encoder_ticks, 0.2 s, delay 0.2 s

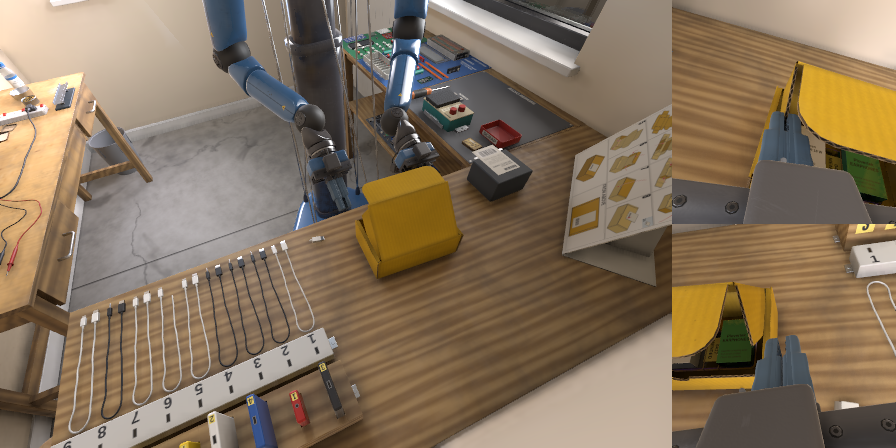R joints -22 -27 110 -34 -32 39, 437 -146 141, 84 1 -54, 4 -100 5, 5. L joints -36 -16 91 -80 -35 95, 478 85 125, 95 1 -32, 3 -100 6, 2. Torso joints 792. Base. Camera 898 -320 688, -59 19 -78, 38 92 -6
1800,1744,3300,1657,1680,2487,5,1643,1862,3080,1140,1652,3124,2,792,0,0,2048

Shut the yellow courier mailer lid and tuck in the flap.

1961,1753,3363,2079,1604,1876,40,1641,1863,3077,1127,1649,3136,0,792,0,0,2048
